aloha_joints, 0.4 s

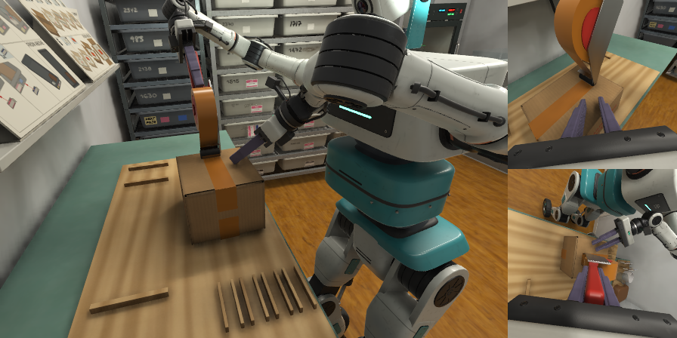R joints 118 73 -89 80 -43 109 29, 399 -347 333, -3 65 -76, 6 76 65, 22. L joints 113 -3 -100 121 -128 64 95, 346 -190 172, 51 -55 -66, -73 -68 0, 30. Torso joints 352. Base. Camera 572 482 488, -33 -83 -45, -92 38 -3
[1.964, -0.046, -1.739, 2.118, -2.240, 1.114, 1.653, 0.23, 2.067, 1.275, -1.547, 1.393, -0.753, 1.897, 0.511, 0.17, 0.352, 0.000, 0.000, 0.000]

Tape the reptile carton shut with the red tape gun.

[1.955, -0.052, -1.752, 2.110, -2.236, 1.110, 1.650, 0.23, 2.057, 1.315, -1.602, 1.217, -0.745, 1.988, 0.325, 0.00, 0.354, 0.000, 0.000, 0.000]
